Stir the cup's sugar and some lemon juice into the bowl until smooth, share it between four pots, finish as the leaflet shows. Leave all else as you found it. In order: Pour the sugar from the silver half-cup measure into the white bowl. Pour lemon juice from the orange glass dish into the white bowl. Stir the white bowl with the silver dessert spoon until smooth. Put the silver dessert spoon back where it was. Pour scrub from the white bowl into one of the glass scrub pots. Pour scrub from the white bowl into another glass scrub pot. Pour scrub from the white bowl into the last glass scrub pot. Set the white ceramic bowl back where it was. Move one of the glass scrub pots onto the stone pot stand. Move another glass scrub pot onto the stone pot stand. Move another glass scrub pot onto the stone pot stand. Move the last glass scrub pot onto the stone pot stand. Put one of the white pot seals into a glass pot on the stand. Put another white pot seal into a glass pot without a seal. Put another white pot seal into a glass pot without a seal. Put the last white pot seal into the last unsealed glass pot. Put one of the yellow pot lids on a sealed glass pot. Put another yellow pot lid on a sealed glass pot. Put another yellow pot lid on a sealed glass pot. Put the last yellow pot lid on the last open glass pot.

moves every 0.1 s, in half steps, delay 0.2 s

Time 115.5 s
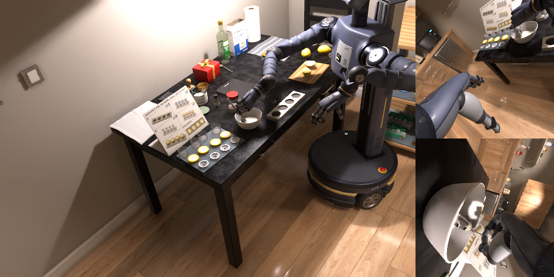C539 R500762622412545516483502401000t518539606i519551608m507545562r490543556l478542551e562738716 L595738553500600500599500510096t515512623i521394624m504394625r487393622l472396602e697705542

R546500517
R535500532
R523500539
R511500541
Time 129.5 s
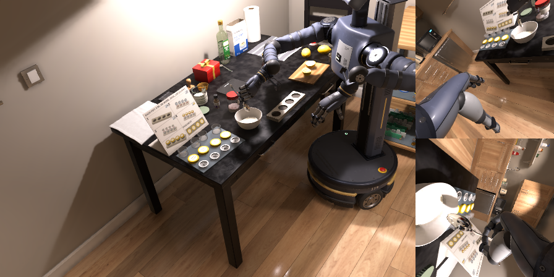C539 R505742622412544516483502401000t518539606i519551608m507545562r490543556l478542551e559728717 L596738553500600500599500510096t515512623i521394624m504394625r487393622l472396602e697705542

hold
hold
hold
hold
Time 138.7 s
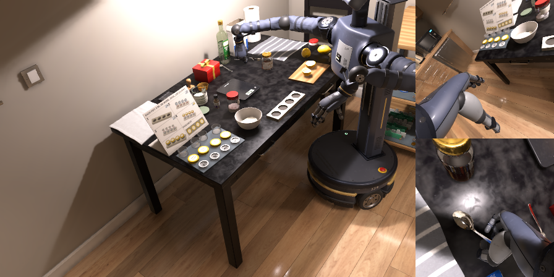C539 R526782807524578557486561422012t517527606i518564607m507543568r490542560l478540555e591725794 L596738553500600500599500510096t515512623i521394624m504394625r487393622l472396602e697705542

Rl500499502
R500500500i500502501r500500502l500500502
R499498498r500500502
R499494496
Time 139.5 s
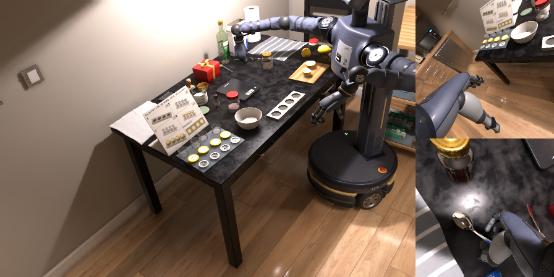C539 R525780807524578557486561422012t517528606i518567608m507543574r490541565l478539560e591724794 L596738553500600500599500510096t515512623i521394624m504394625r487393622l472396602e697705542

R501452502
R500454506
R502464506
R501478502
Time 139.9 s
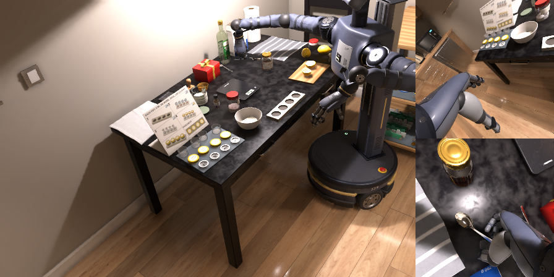C539 R525772806524578557486561422011t517528606i518566608m507543574r490540566l478539560e591721794 L596738553500600500599500510096t515512623i521394624m504394625r487393622l472396602e697705542

R500490500
R500498500
hold
hold
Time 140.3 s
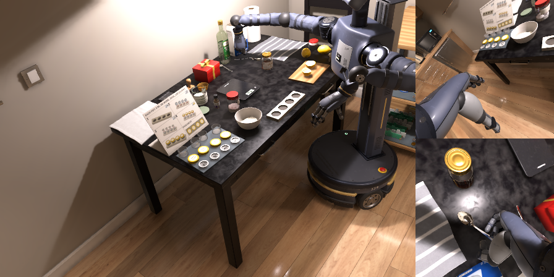C539 R526767807524578557486561422011t517528606i518566608m507543574r490540566l478539560e591720794 L596738553500600500599500510096t515512623i521394624m504394625r487393622l472396602e697705542

hold
hold
hold
hold
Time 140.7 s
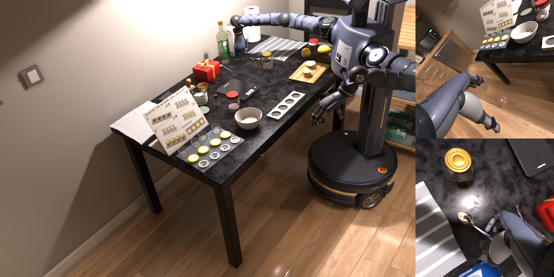C539 R526767807524578557486561422011t517528606i518566608m507543574r490540566l478539560e591720794 L596738553500600500599500510096t515512623i521394624m504394625r487393622l472396602e697705542

hold
hold
hold
hold
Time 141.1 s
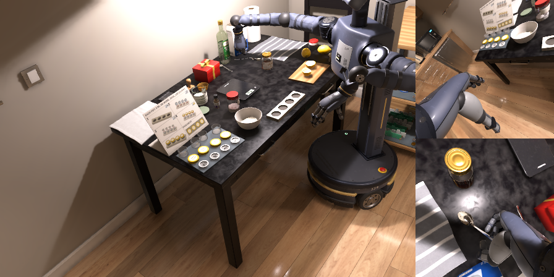C539 R526767807524578557486561422011t517528606i518566608m507543574r490540566l478539560e591720794 L596738553500600500599500510096t515512623i521394624m504394625r487393622l472396602e697705542

hold
hold
hold
hold
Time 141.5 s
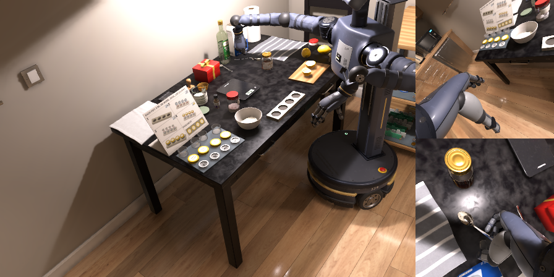C539 R526767807524578557486561422011t517528606i518566608m507543574r490540566l478539560e591720794 L596738553500600500599500510096t515512623i521394624m504394625r487393622l472396602e697705542

hold
hold
hold
hold
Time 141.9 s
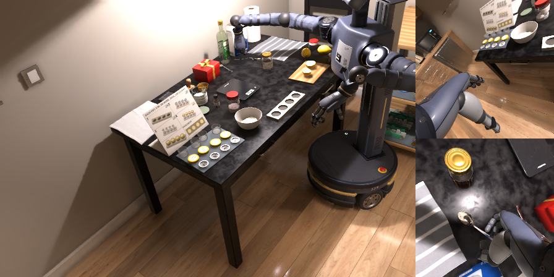C539 R526767807524578557486561422011t517528606i518566608m507543574r490540566l478539560e591720794 L596738553500600500599500510096t515512623i521394624m504394625r487393622l472396602e697705542

hold
hold
hold
hold
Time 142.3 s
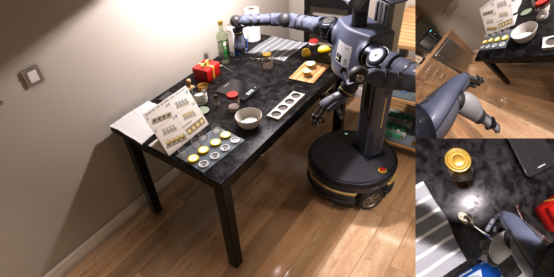C539 R526767807524578557486561422011t517528606i518566608m507543574r490540566l478539560e591720794 L596738553500600500599500510096t515512623i521394624m504394625r487393622l472396602e697705542

hold
hold
hold
hold
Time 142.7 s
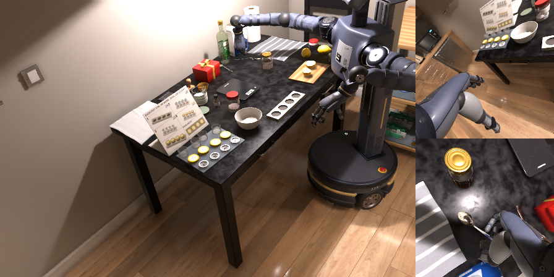C539 R526767807524578557486561422011t517528606i518566608m507543574r490540566l478539560e591720794 L596738553500600500599500510096t515512623i521394624m504394625r487393622l472396602e697705542

hold
hold
hold
hold
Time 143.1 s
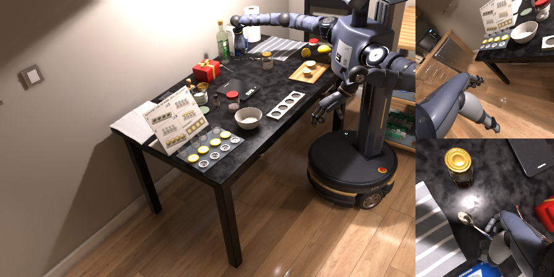C539 R526767807524578557486561422011t517528606i518566608m507543574r490540566l478539560e591720794 L596738553500600500599500510096t515512623i521394624m504394625r487393622l472396602e697705542

hold
R500492500e500490500 L500492500e500490500
R500478500e500476500 L500478500e500476500
R500462500e500462500 L500462500e500462500
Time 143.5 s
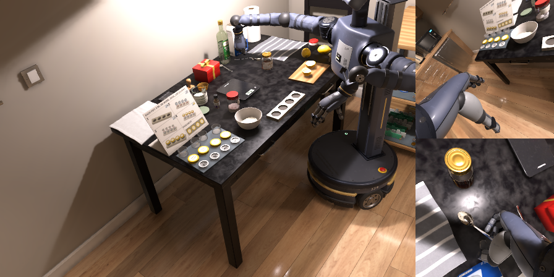C539 R526767807524578557486561422011t517528606i518566608m507543574r490540566l478539560e591720794 L596738553500600500599500510096t515512623i521394624m504394625r487393622l472396602e697705542

R500450500e500456500 L500450500e498458499
R500442500e498452499 L500444500e496458499
R500452500e499456498 L500452500e498462499
R500460500e500460500 L500460500e500458500
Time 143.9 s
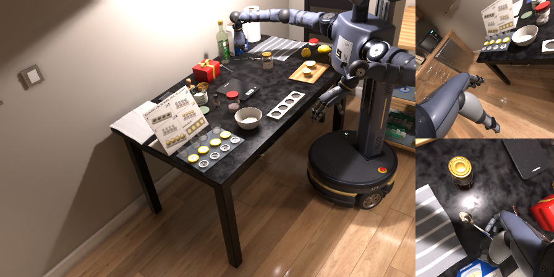C539 R526758807524578557486561422011t517528606i518566608m507543574r490540566l478539560e591710794 L595729553500600500599500510096t515512623i521394624m504394625r487393622l472396602e697696542

R500460500e500458500 L500458500e500454500
R500458500e500456500 L502458499e502454501
R500468500e500458500 L502468499e504454501
R500482500e500474500 L500484500e502470501
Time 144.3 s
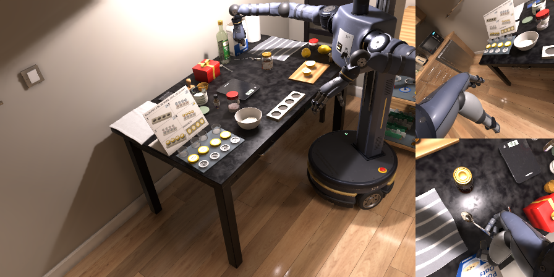C539 R525749807524578557486561422011t517528606i518566608m507543574r490540566l478539560e591703794 L595720553500600500599500510096t515512623i521394624m504394625r487393622l472396602e697689542

Le498488501
hold
hold
hold
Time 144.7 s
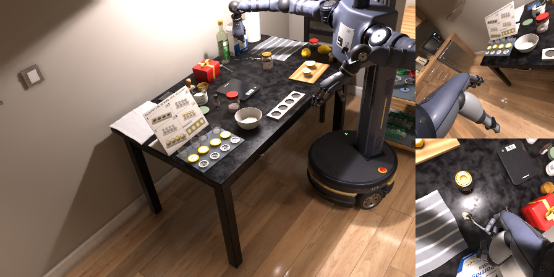C539 R525745807524578557486561422011t517528606i518566608m507543574r490540566l478539560e591697794 L595716553500600500599500510096t515512623i521394624m504394625r487393622l472396602e697683542

hold
hold
Rt500499503i499503504m500500503
Rt501490512i499513513m499501516r500498510l500500501
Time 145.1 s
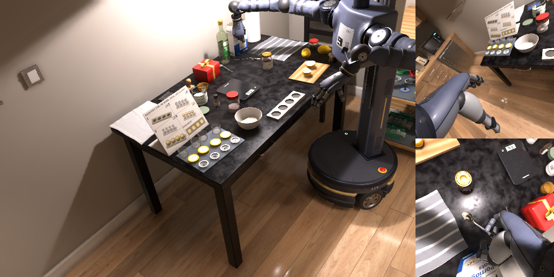C539 R525745807524578557486561422011t517528606i518566608m507543574r490540566l478539560e591697794 L595716553500600500599500510096t515512623i521394624m504394625r487393622l472396602e697683542

Rt502478518i500528517m498518539r499507535l502497519
Rt500468514i502531511m498551546r497532553l498517543
Rt498471506i505525503m499556535r498560544l494553544
Rt497481499m500541513r499555522l490563524
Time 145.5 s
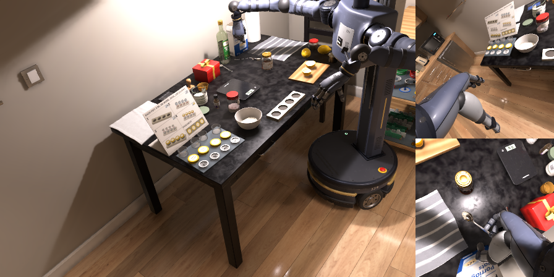C539 R525745807524578557486561422040t519513622i516587625m505550602r489540589l480536571e591697794 L595716553500600500599500510096t515512623i521394624m504394625r487393622l472396602e697683542

Rt497491498i502505499m500521501l495543503
Rm500510499r500514498l499520493
Rr500509498l501509495
Rt500499500r500506499
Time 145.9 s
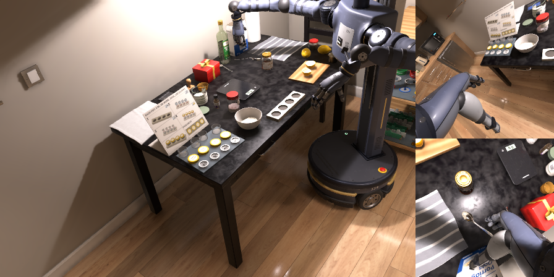C539 R525745807524578557486561422096t515489623i521604625m504602626r488599623l471597606e591697794 L595716553500600500599500510096t515512623i521394624m504394625r487393622l472396602e697683542

hold
Rt500507502i500498501m500498500r500497500l500497502
R502500491493506506500t500513502i500490501m500489500r500488500l500489505
R506498482483514515500t500513501i500489500m500488500r500488500
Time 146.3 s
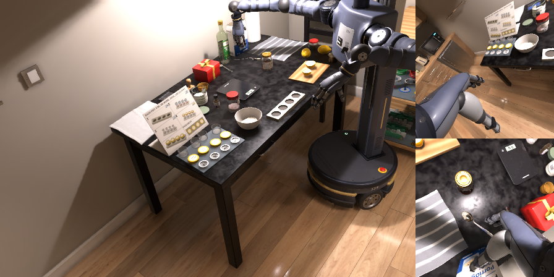C539 R525745807524578557486561422096t515487623i521603625m504606626r488607622l473601604e591697794 L595716553500600500599500510096t515512623i521394624m504394625r487393622l472396602e697683542

R509496473475520523500t500510500i501490500m500489500r500488500l500490503
R512496466468524529500i501492499m500489500r500488500l500489501
R513496462463526531500i500489500m500488500r500488500l500488500
R512494460461526533500t500502498i500489500m500488500r500488500l500491500
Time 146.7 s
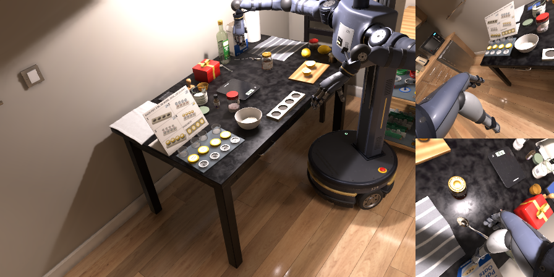C539 R526745803521586547474551418078t515501626i521592626m504595626r488594622l473590609e597697798 L595716553500600500599500510096t515512623i521394624m504394625r487393622l472396602e697683542

R512496458461528533500t500508500i500488500m500488500r500489500
R514496459461528531500t500511500i500495500m500495500r500495500
R514498459461528533500t500511500i500495500m500494500r500496500
R514500459463528532500t500509500i500498500
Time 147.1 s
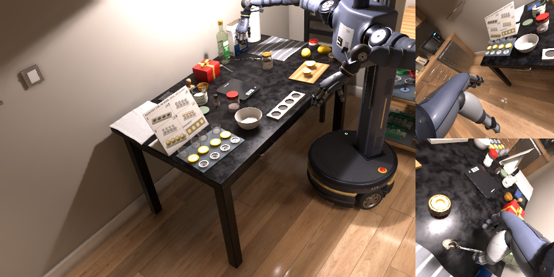C539 R528744793505598519449519416059t515506625i521579626m504580626r488579622l473578609e613693806 L595716553500600500599500510096t515512623i521394624m504394625r487393622l472396602e697683542

R514500459463526532500t501503499i500495499m500496499
R514500459461526533500t500501500i500499500m500499500
R515502461463528532500t500502500e562512506
R515504463464528530500t500502500i500502500e564538506
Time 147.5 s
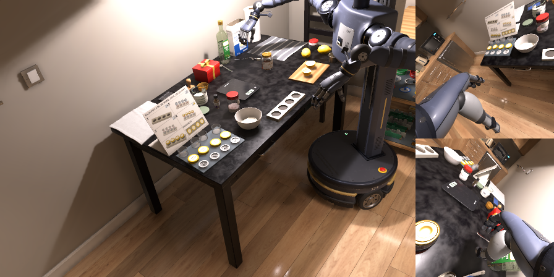C539 R530744782479597490432478430041t515518624i521573625m504574625r488575622l473577609e633685810 L595716553500600500599500510096t515512623i521394624m504394625r487393622l472396602e697683542

R512504466469522525500i500501500e553552505
R509504473476516519500e541556499 Le502504499
R504502482485510512500
hold
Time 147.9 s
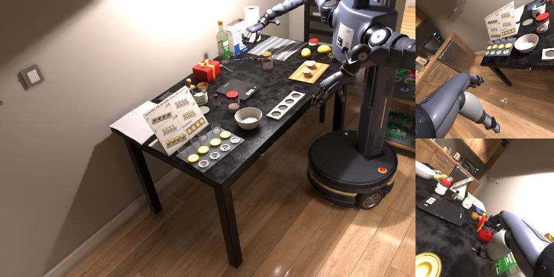C539 R532744773457586473428449452040t515519624i521574625m504574626r488575622l473577609e645695810 L596716553500600500599500510096t515512623i521394624m504394625r487393622l472396602e697683542

R499500498 L502500499
hold
L500500500
hold
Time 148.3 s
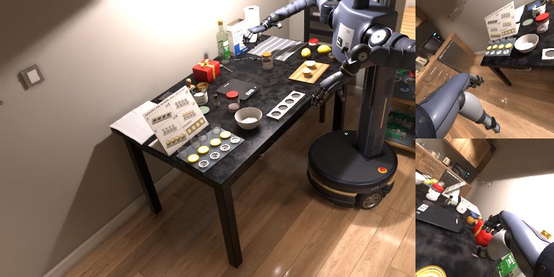C539 R532744772452583471429444457040t515519624i521574625m504574626r488575622l473577609e646697810 L596716553500600500599500510096t515512623i521394624m504394625r487393622l472396602e697683542

hold
hold
B500500505
B500500514
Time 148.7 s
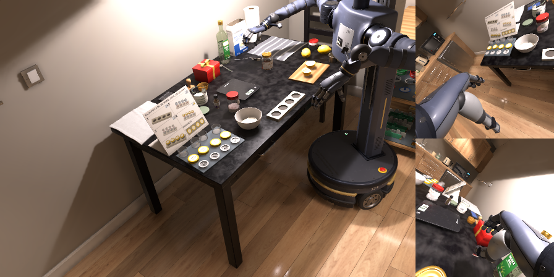C539 R532744772453583471429444457040t515519624i521574625m504574626r488575622l473577609e646697810 L596716553500600500599500510096t515512623i521394624m504394625r487393622l472396602e697683542

B500500525
R499500498 L501500498 B500500535
R499500496 L503500497 B500500544
B500500552
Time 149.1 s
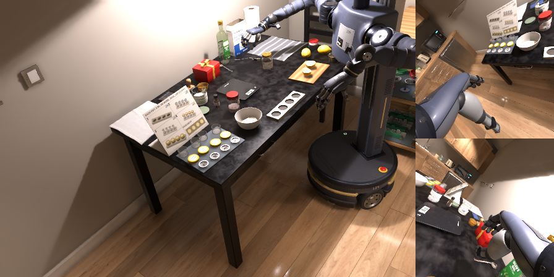C539 R528744766454583469431444454040t515519624i521574625m504574626r488575622l473577609e641697809 L600716550500600500599500514096t515512623i521394624m504394625r487393622l472396602e702683543

B500500560
B500500566
R499498498 L502500499 B500500572
B500500576
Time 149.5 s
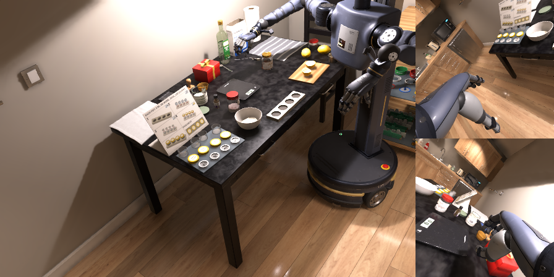C539 R517744743459583462439444444040t515519624i521574625m504574626r488575622l473577609e621697803 L621716541500600500596500529096t515512623i521394624m504394625r487393622l472396602e723683550

B500500579
B500500580
R500500500 B500500580
B500500579
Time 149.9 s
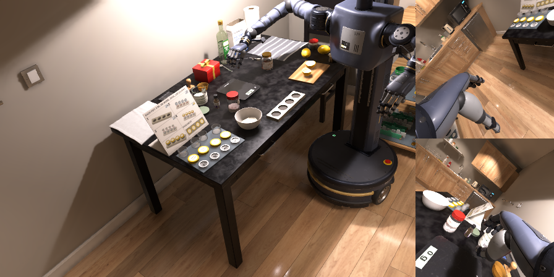C539 R505744701470583453455444430040t515519624i521574625m504574626r488575622l473577609e587697783 L658716532500600500585500552096t515512623i521394624m504394625r487393622l472396602e758683570

B500500577
B500500573
B500500568
R501500502 B500500561
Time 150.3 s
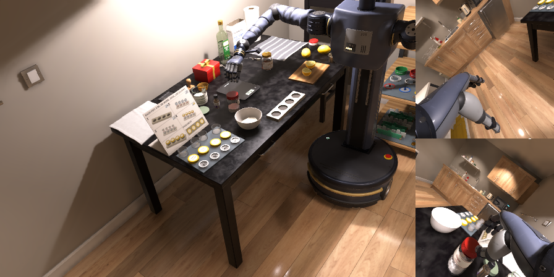C539 R504744666480583448470444422040t515519624i521574625m504574626r488575622l473577609e570697766 L689716532500600500573500569096t515512623i521394624m504394625r487393622l472396602e776683587

B500500554
B500500546
L498500501 B500500538
R499500502 B500500528
